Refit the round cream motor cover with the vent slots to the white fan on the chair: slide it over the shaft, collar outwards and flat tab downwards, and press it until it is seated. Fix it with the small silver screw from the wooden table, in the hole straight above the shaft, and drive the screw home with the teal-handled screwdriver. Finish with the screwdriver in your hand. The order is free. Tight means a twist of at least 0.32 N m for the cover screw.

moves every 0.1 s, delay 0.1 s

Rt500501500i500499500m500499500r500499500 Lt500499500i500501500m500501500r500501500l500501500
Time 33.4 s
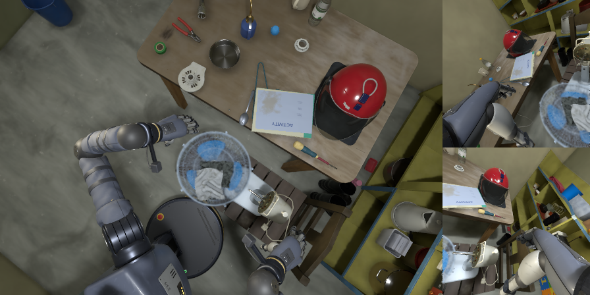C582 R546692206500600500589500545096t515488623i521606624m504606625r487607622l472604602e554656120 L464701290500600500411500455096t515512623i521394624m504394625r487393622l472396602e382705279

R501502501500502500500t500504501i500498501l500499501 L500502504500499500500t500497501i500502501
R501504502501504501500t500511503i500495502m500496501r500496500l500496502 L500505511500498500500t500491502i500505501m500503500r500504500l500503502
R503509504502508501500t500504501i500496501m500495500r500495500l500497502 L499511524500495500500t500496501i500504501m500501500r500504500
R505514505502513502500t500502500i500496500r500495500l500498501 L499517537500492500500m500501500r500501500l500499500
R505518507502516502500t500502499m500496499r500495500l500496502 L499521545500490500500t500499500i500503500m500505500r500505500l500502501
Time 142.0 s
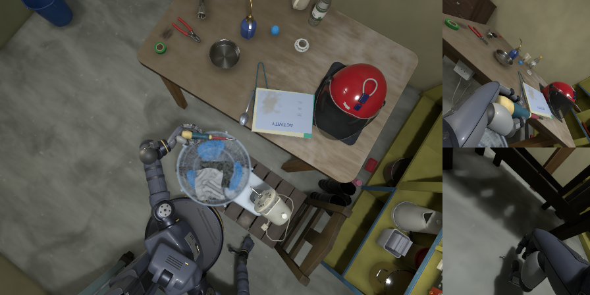C582 R543961138500600500555500583006t518531605i518561607m506544574r490540565l479539559e528849070 L476741298598520491494484402016t517472624i524440625m506442624r490457556l478459551e404803292

hold
Ri500501500
hold
R500501500500498500500
R499502501500496500500
R499505502500492500500
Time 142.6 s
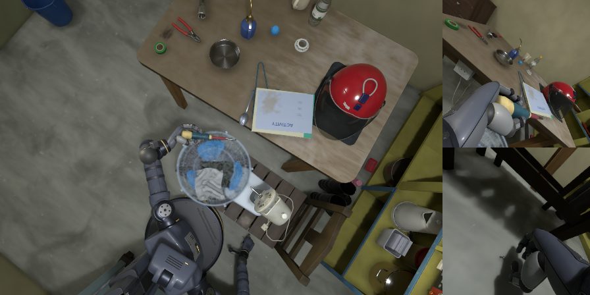C582 R543962138500600500554500584009t517530607i518564608m506543574r490540566l478539560e528849070 L476741298598520491494484402016t517472624i524440625m506442624r490457556l478459551e404803292

R498507503500488500500
R497509503500486500500
R496510504500485500500
R497510503500486500500
R499511503500490500500
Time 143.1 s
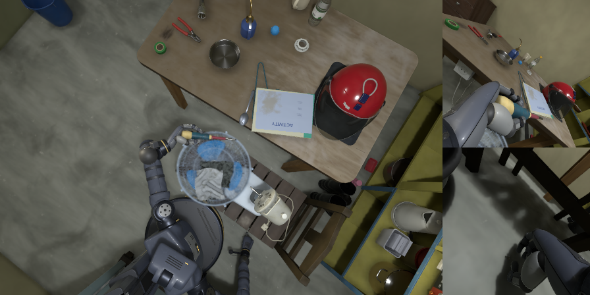C582 R542966140500600500531500595009t517530607i518564608m506543574r490540566l478539560e525853072 L476741298598520491494484402016t517472624i524440625m506442624r490457556l478459551e404803292

R499511501500494500500 Lt503472489
R499509500
R500506499
hold
hold
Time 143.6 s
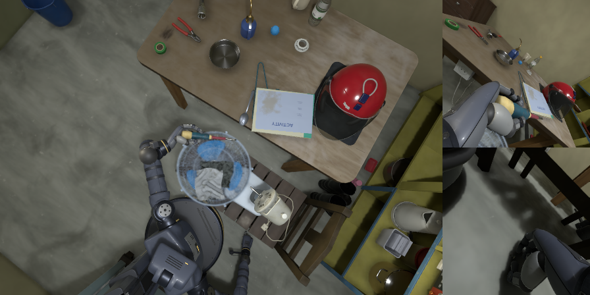C582 R542970140500600500526500597009t517530607i518564608m506543574r490540566l478539560e521858073 L476741298598520491494484402016t516472624i524440625m506442624r490457556l478459551e404803292

hold
R500501500
R499502500
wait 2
R500501500
hold
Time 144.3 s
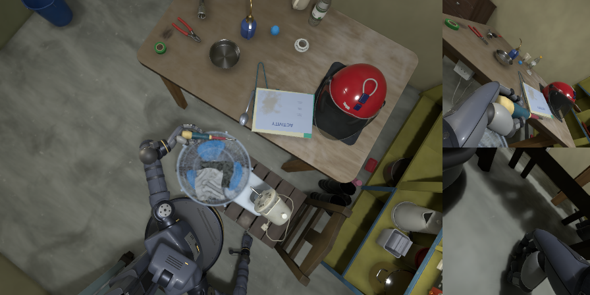C582 R542971140500600500526500597009t517530607i518564608m506543574r490540566l478539560e521859074 L476741298598520491494484402016t516472624i524440625m506442624r490457556l478459551e404803292

hold
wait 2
R500501500
hold
R500502500
hold
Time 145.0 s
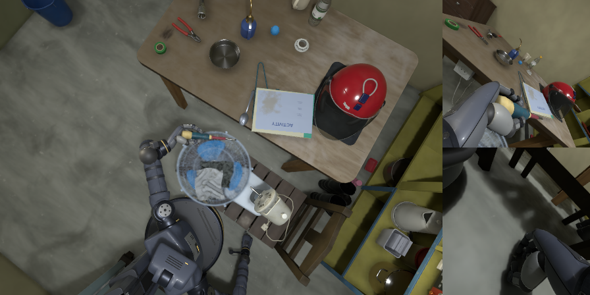C582 R542972140500600500526500597009t517530607i518564608m506543574r490540566l478539560e520859074 L476741298598520491494484402016t516472624i524440625m506442624r490457556l478459551e404803292

R500501500
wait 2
Rt500505500i500496501
hold
Ri500495500
Rt500502500i501495500
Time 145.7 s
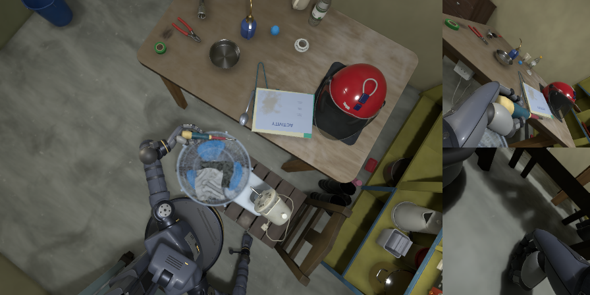C582 R542972141500600500526500597003t517534607i518561608m506543574r490540566l478539560e520859074 L476741298598520491494484402016t516472624i524440625m506442624r490457556l478459551e404803292

Ri501495500
Rt500501500i501495500
Rt500502500i500495500
Rt500503500i500495500
Ri500495500
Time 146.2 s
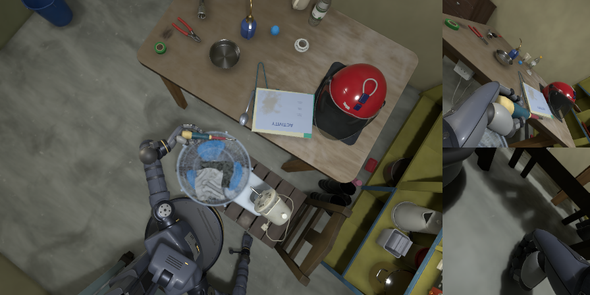C582 R542972141500600500526500597000t517536607i519556608m506543574r490540566l478539560e520859074 L476741298598520491494484402016t516472624i524440625m506442624r490457556l478459551e404803292

Rt500499499i500498499
Rt501501498i501497498m500500498r500500498l501500498
R499501498t501502497i501497497m500500497r500500497
Rt501504498i501496498m500500497l501500497
Rm500500497r500500497
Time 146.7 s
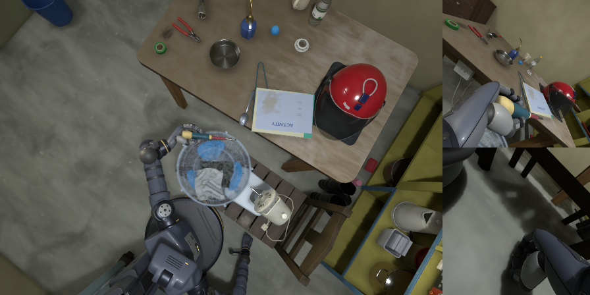C582 R542972140500600500526500597000t518536605i519554607m506543572r490540564l479539558e520859074 L476741298598520491494484402016t516472624i524440625m506442624r490457556l478459551e404803292

Rt500503499i500497499m500500497r500500497l501500497
Rm500500497
Rm500500497r500500497l500500498
R500499500m500500497l500501498
R500498500
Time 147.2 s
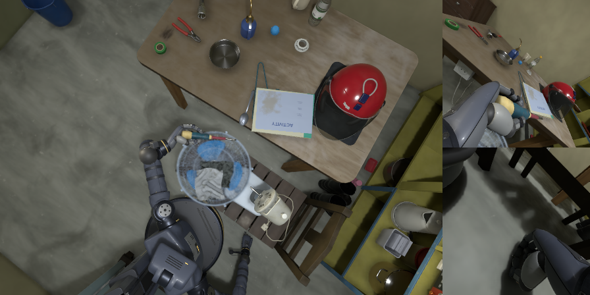C582 R541972140500600500526500597000t518537606i519554607m507543567r490540560l479539554e520859074 L476741298598520491494484402016t516472624i524440625m506442624r490457556l478459551e404803292

R500497501m500501498r500501498
R500495500
R500495500l500501499
hold
Rm500500499r500501499
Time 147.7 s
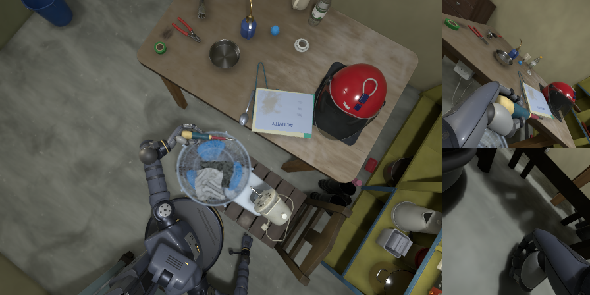C582 R541970140500600500526500597000t518537606i519554607m507544565r490541558l479541552e522857073 L476741298598520491494484402016t516472624i524440625m506442624r490457556l478459551e404803292

hold
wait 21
R500502500
R500504500
R500504500
R500503500
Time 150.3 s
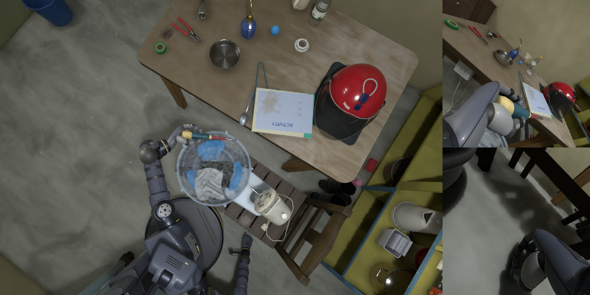C582 R541971140500600500526500597000t518537606i519554607m507544564r490542558l478541552e521858074 L476741298598520491494484402016t516472624i524440625m506442624r490457556l478459551e404803292

hold
hold
hold
R500500500t500502500r500501500
Rt500501500i500499500r500501500
Rt500499500i500501500r500499500
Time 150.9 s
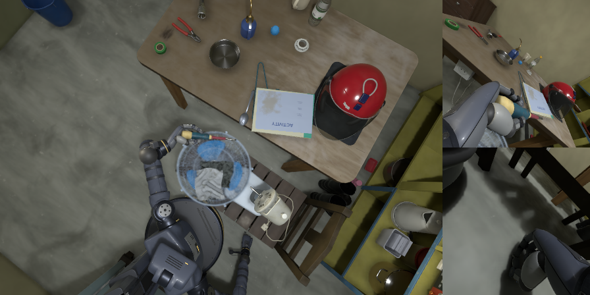C582 R541971140500600500526500597000t517536606i519554607m507544564r490542558l478541552e520859074 L476741298598520491494484402016t516472624i524440625m506442624r490457556l478459551e404803292

Rt500498500i500502500r500499500
Rt500496500i499504500
Rt500495500i499505500
Rt500497500i499506500m500499504r500500503l500499503
Rt500498500m500499507r500500504
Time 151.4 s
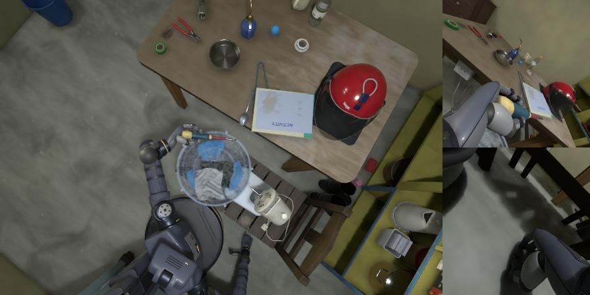C582 R541971140500600500526500597005t517532606i518559608m507544564r490541558l478541552e520859074 L476741298598520491494484402016t516472624i524440625m506442624r490457556l478459551e404803292

Rm500499507r500499503
Ri500501500m500500506r500500502l500500502
Ri500501500m500500502r500500502
Rm500500502r500500502l500500502
Rr500500502
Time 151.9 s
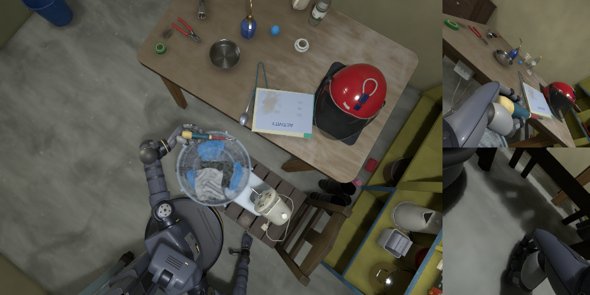C582 R541971140500600500526500597007t517531606i518563608m507543573r490541562l478540556e520859074 L476741298598520491494484402016t516472624i524440625m506442624r490457556l478459551e404803292

Rr500500502l500500502
hold
Rr500500502
R500500500501499503500l501499502
R501499500501498507500
R501499500502498511500m500501501
R501498500503497513500
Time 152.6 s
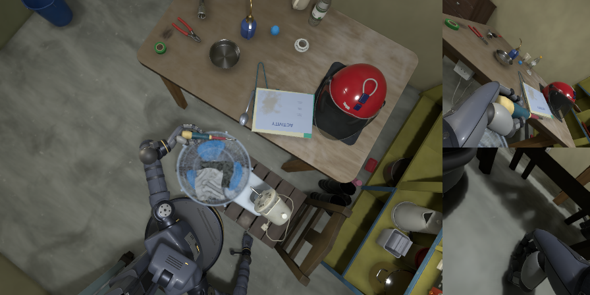C582 R542971140494600501524501597007t517531606i518563608m507543574r491541566l479539560e520859074 L476741298598520491494484402016t516472624i524440625m506442624r490457556l478459551e404803292

R500499499503497514500
R501500500503497513500
R501501500503497511500
R500500500502498509500
R501500500501499505500
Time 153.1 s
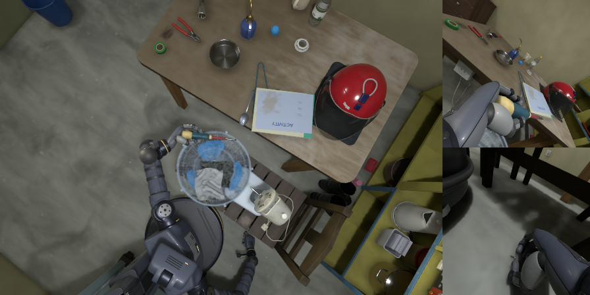C582 R541971140471596506519500598007t517531606i518563608m507544574r491541566l479539560e521862080 L476741298598520491494484402016t516472624i524440625m506442624r490457556l478459551e404803292

R500500500
hold
hold
R499501499 Lt505471489m500512493
R499502498
hold
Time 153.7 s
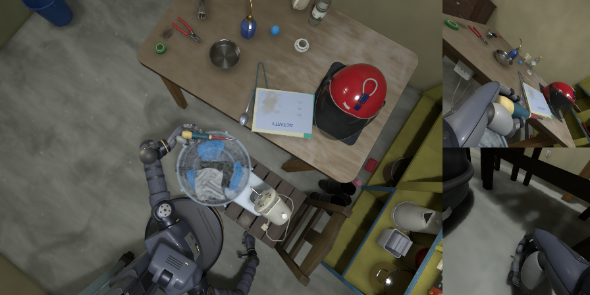C582 R541971140468595506518500598007t517531606i518563608m507544574r491541566l479539560e522862082 L476741298598520491494484402016t516472624i524440625m506442624r490457556l478459551e404803292

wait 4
R500501500
hold
R500501500
R500501500
hold
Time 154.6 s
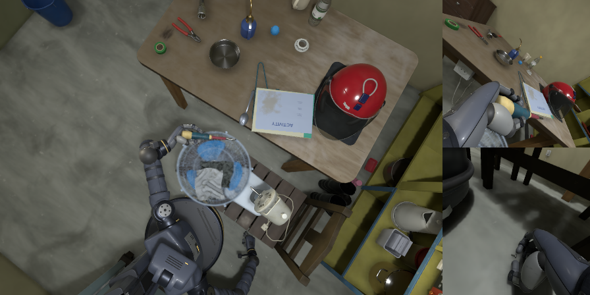C582 R541972140468595506518500598007t517531606i518563608m507544574r491541566l479539560e521863082 L476741298598520491494484402016t517472624i524440625m507442624r490457556l478459551e404803292

Rt500500501
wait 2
Rt500504500i500495500
hold
Rt500504500
Rt500503500i501495500
Ri501495500
Rt500499500i501495500
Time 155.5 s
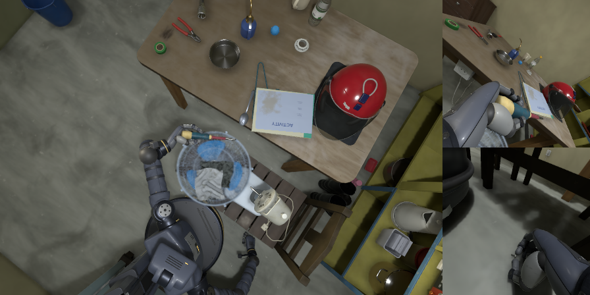C582 R541972140468595506518500598001t518534606i519557608m507544574r491541566l479539560e521863082 L476741298598520491494483402016t517472624i524440625m507442624r490457556l478459551e404803292

Rt499497500i500495500
R499500501t500500499i500499499
Rt500504499i500498498m500500497r500500498l500500498
R500501500r499500497
Rt500503499m500500497l501500497
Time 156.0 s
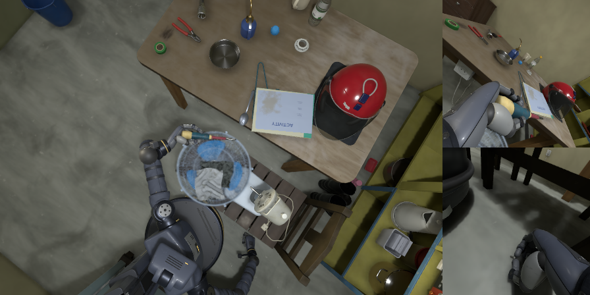C582 R540972140468595506518500598000t518534606i519553607m507544574r491541566l479539560e521863082 L476741298598520491494484402016t517472624i524440625m507442624r490457556l478459551e404803292

Rt500501500i500499500m500500497r500500497
Rm500500497r500500497l500500498
R500501500m500500497r500501498l500501498
Rt500502500i500498500
Ri500498499r500501499
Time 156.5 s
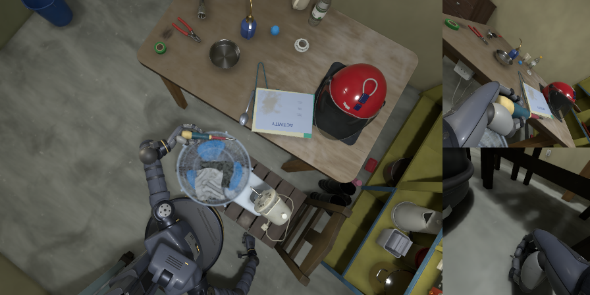C582 R541972140468595506518500598000t518535606i519553607m507544569r490541561l479539556e521863082 L476741298598520491494484402016t517472624i524440625m507442624r490457556l478459551e404803292

Rt500503499i501497499m500500499l500500499
Rm500500498r500500498
Rt500504499r500501498l500501498
R500500500i500496498m500500498r500501498
R499499500
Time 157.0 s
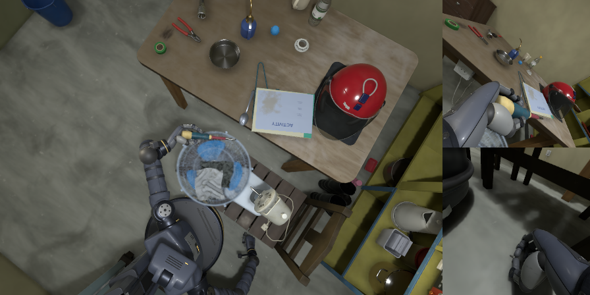C582 R541972140468595506518500598000t518535606i520553608m507544567r490542559l478540554e521863082 L476741298598520491494484402016t517472624i524440625m507442624r490457556l478459551e404803292

R499497500m500500499r500500499l500500499
R499495500t500502499i500498499
R501495500m500500501r500500501l500500501
Rt500502499i500499500m500500502r500499502
Ri500499500l501499502
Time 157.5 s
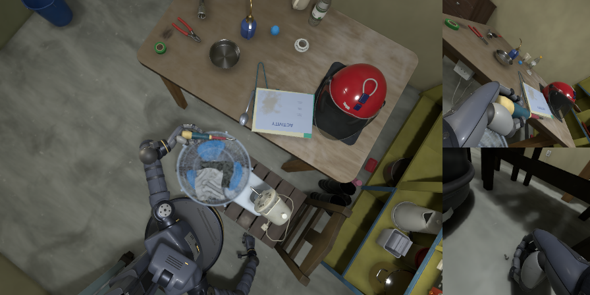C582 R540970140468595506518500598000t518537606i519551606m507544565r490542558l478541553e522862081 L476741298598520491494484402016t517472624i524440625m507442624r490457556l478459551e404803292

R500500500
Rt500503499i500498499l501500500
Rm499500499r500501499
R500500500500501500500
R499499500500503500500t500499500i499503500m500500502r500500501l500500501
R499499499500506500500t500495501i499509501m500500502r500499505l501498503
R497498498500511499500t500492502i498512501m500500507r499500504
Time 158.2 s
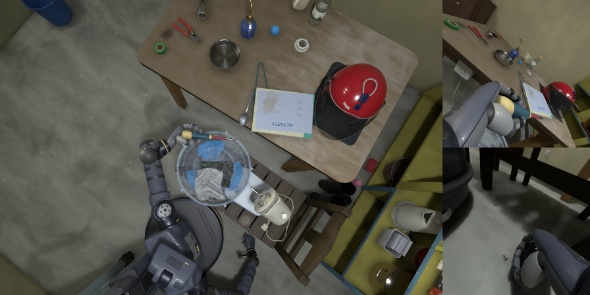C582 R540970140469595507521500598000t517538605i519552607m506544567r490542560l479541554e521861079 L476741298598520491494484402016t517472624i524440625m507442624r490457556l478459551e404803292

R496498498500515499500r499500503l500498503
R496497498500517499500t500496500m500500505r500500502l500500502
R496498499499517499500
R495498498499517499500r500500502l500500501
R494499498500517500500r500499501l500500501
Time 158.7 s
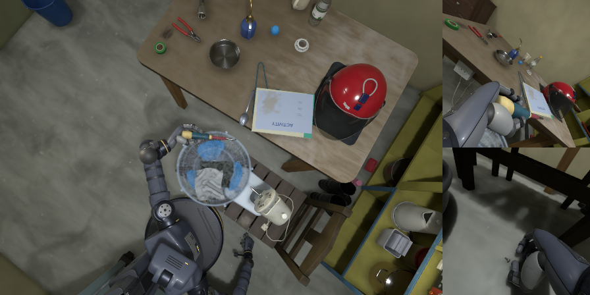C582 R539969139473595513545500589007t517531606i518563608m506544574r490541565l479539558e517860072 L476741298598520491494484402016t517472624i524440625m507442624r490457556l478459551e404803292

R494500498500517499500r500499501
R494501499500517499500
R494502498500515499500
R495504499500512499500
R497506500
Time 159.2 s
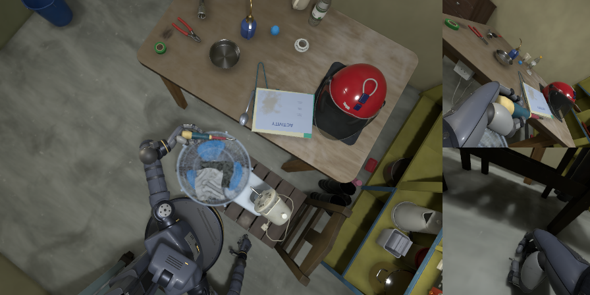C582 R536969139479596521571500570007t517531606i518563608m506544574r490540566l479539559e506862066 L476741298598520491494484402016t517472624i524440625m507442624r490457556l478459551e404803292

R499506500500502500500
R500504500
hold
hold
R500501499
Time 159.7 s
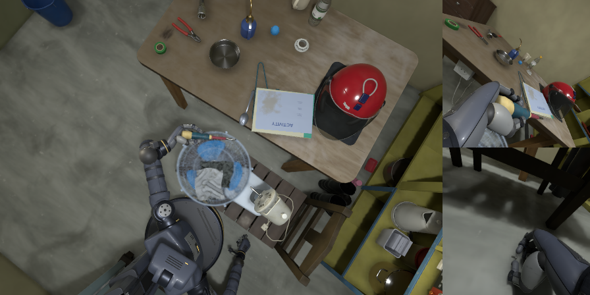C582 R535971139480596522574500568007t517531606i518563608m506544574r490540566l479539559e504864068 L476741298598520491494484402016t517472624i524440625m507442624r490457556l478459551e404803292

hold
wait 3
R501501500
hold
R500501500
hold
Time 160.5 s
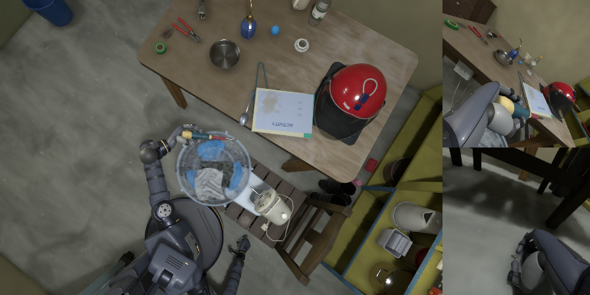C582 R536972138480596522574500568007t518531606i518563608m506544574r490540566l479539559e504864068 L476741298598520491494484402016t517472624i524440625m507442624r490457556l478459551e404803292

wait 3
R500499500t500500501
hold
R500499501500497500500
R500500501500494500500
R501500500500495500500
hold
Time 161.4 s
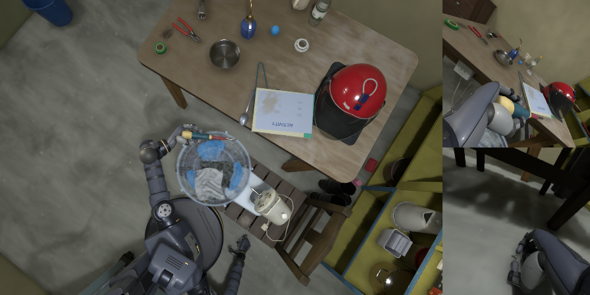C582 R535972139479596521571500571008t518531607i518563608m506544574r490540566l479539559e505864068 L476741298598520491494484402016t517472624i524440625m507442624r490457556l478459551e404803292

R500500500t500500499
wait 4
R500501500
hold
R500501500
R500501500
hold
Rt500500501
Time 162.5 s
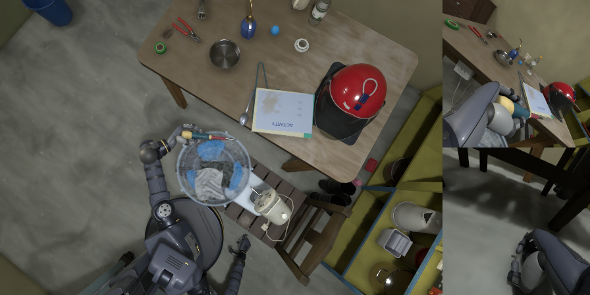C582 R536972139479596520569500572007t518531606i518563608m506544574r490540566l479539559e506864068 L476741298598520491494484402016t517472624i524440625m507442624r490457556l478459551e404803292

hold
hold
Rt500505500i501495500
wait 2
Ri500495500
Ri500495500
R500500501t499500500i500495500
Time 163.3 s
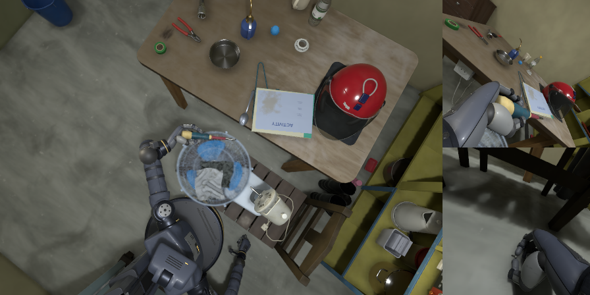C582 R536972139479596520569500572000t518535606i519556608m506544574r490540566l479539559e506864068 L476741298598520491494484402016t517472624i524440625m507442624r490457556l478459551e404803292

Rt500497500i501495500
Rt500500499i500499499
R500501500t500504498i500498498m500500497r500500497l500501498
Ri500500498l501500497
R500501500t500505499i500498499m500500497r500500497l501501497
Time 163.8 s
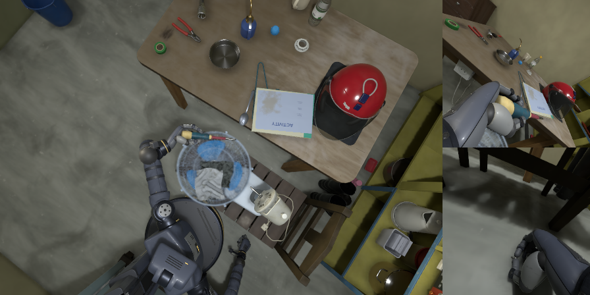C582 R535972139479596520569500572000t518535605i519553607m507544573r490540565l479539558e506864068 L476741298598520491494484402016t517472624i524440625m507442624r490457556l478459551e404803292

R500502500m500500497r500500497l501501498
Rm500500497r500500497l500500498
Rm500500497r500500497l500500498
Rm500500497r500500497l500500498
Rm500500497r500501498l500501498
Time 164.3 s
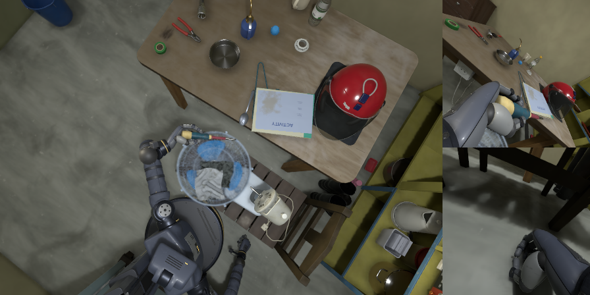C582 R536972139479596521569500572000t518536605i519554607m507544568r490540560l479540554e506864069 L476741298598520491494484402016t517472624i524440625m507442624r490457556l478459551e404803292

hold
Rm500501498r500501499l500501499
hold
R500500500r499501499
R500499500
R500498500
R500496500t501502499
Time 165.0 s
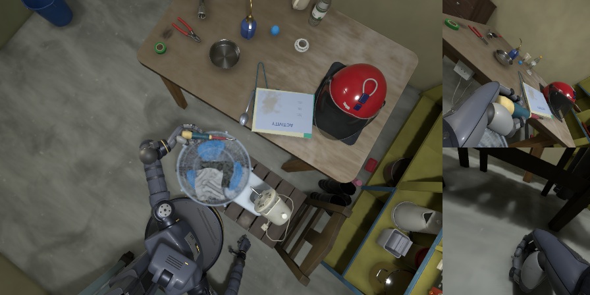C582 R536972139479596520569500572000t518536606i519554608m507545565r490542558l478541553e506864068 L476741298598520491494484402016t517472624i524440625m507442624r490457556l478459551e404803292

R500496500t501501499m500499501r500500501
R500497500m500499502l501500501
Ri500498499r500500502
Rm500500502l500499502
hold
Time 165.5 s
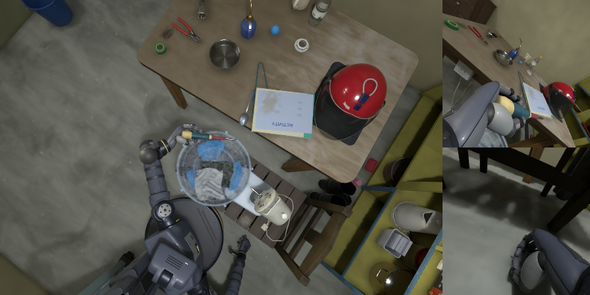C582 R535970139479596520569500572000t518535606i519554608m507544566r490541559l479541553e507863067 L476741298598520491494484402016t517472624i524440625m507442624r490457556l478459551e404803292

R500498500 L500497500
R500492500e501491500 L500491500e500492500
R500485500e501484501 L499485500e502486501
R501483500e500483502 L500484500e503485501
R500489500e499489501 L500489500e501489500
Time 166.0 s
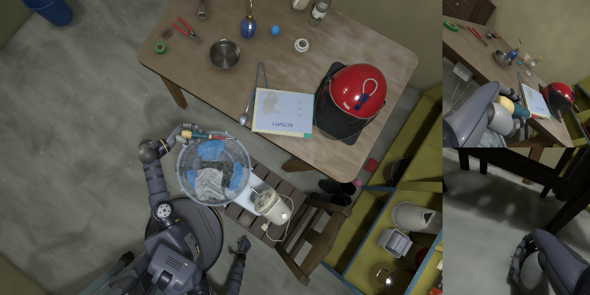C582 R535967139479596520569500572000t518535606i519554608m507544567r490542560l478540555e507859067 L476737298598520491494484402016t517472624i524440625m507442624r490457556l478459551e404799292

Re500496500
hold
hold
hold
hold
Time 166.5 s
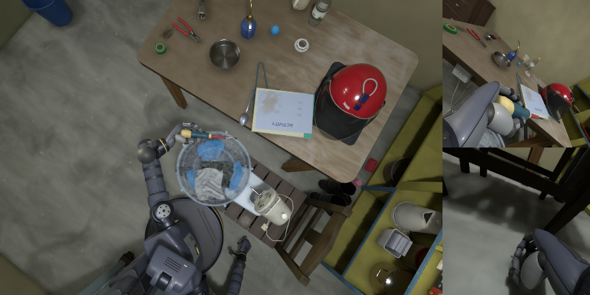C582 R535964139479596520569500572000t518535606i519554608m507544567r490542560l478540555e507856067 L476735298598520491494484402016t517472624i524440625m507442624r490457556l478459551e404797292

hold
hold
hold
hold
hold
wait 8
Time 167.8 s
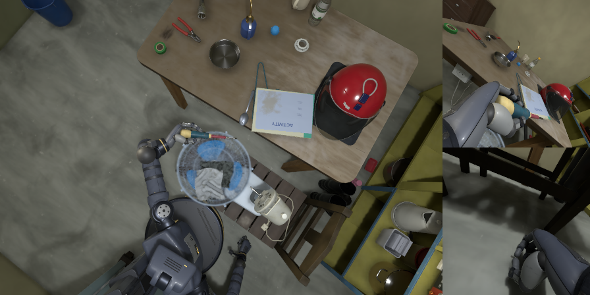C582 R535964139479596520569500572000t518535606i519554608m507544567r490542560l478540555e507856067 L476735298598520491494484402016t517472624i524440625m507442624r490457556l478459551e404797292

hold
hold
L500499499
R500497500 L500497499e500497500
R500494500e502493500 L500494500e500494500
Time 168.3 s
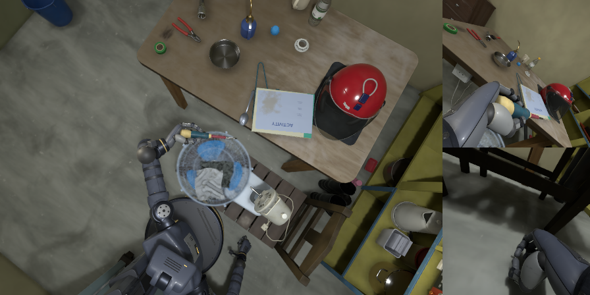C582 R535964139479596520569500572000t518535606i519554608m507544567r490542560l478540555e507856067 L476734298598520491494483402016t517472624i524440625m507442624r490457556l478459551e403797292

R500490500e501490501 L500490500e500491500
R500488500e500487501 L500487500e500487500
R500485500e500484501 L500484500e501484500
R500481500e500481501 L500481500e501481500
R500478500e500478500 L500478500e500478500
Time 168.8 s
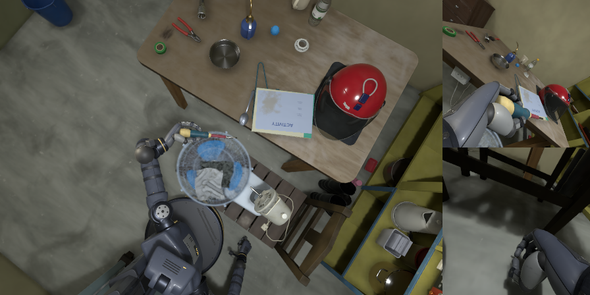C582 R535958139479596520569500572000t518535606i519554608m507544567r490542560l478540555e508850067 L476729298598520491494484402016t517472624i524440625m507442624r490457556l478459551e403791292

R500475500e501476498 L500475499e496474499
R500473500e503474496 L500472500e491470497
R500474500e503475497 L499473500e492472498
R499478500e501478500 L499478500e498478499
R500479500e501479501 L501479500e500479500
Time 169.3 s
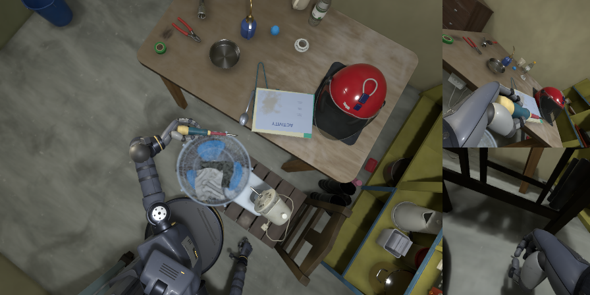C582 R535944139479596520569500572000t518535606i519554608m507544567r490542560l478540555e509835066 L476714298598520491494484402016t517472624i524440625m507442624r490457556l478459551e401775291

R500479500e501479500 L501478500e500478500
R500480500e501480500 L499479499e501480500
R500480500e501480500 L500480499e499480500
R500480500e501480501 L500480500e500480500
R500479500e501479500 L500478500e499478500
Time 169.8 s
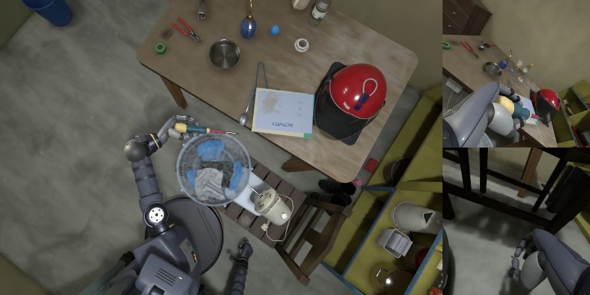C582 R535934139479596520569500572000t518535606i519554608m507544567r490542560l478540555e509826066 L476705298598520491494484402016t517472624i524440625m507442624r490457556l478459551e401766291

R500479500e500479500 L500479500e500479500
R500480500e500479501 L500480500e501480500
R500479500e500478501 L500479500e500479500
R500479500e500478501 L500478500e502479501
R500477500e500478500 L500477499e500477500
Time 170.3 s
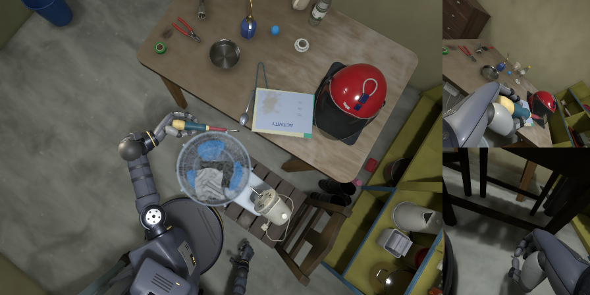C582 R535923139479596520569500572000t518535606i519554608m507544567r490542560l478540555e509815066 L476693298598520491494484402016t517472624i524440625m507442624r490457556l478459551e401755291

R499478500e500478500 L500478499e501479500
R500477500e500478500 L499477500e499477500
R500479500e500478500 L500478500e501479500
R500479500e500479501 L500479500e501479500
R500478500e500478500 L500478500e500479500
